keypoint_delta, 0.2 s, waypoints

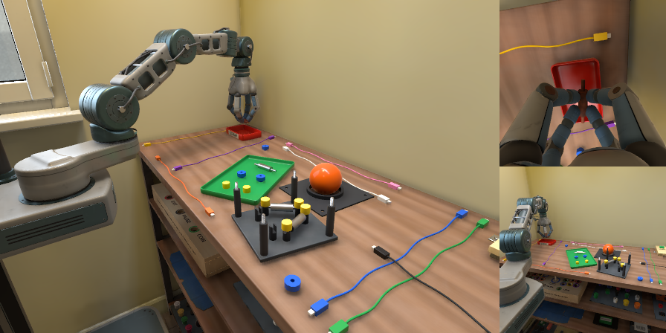R -34 276 1164, 0 100 0, 93 0 -36, 18, tips 0 -18 155, 19 0 156, 0 19 156, -18 0 156. Base. Camera 345, -1 38 92, 100 3 0

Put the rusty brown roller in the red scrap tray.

R499517492512500493486500508t500528482i457500465m501457463r542500466
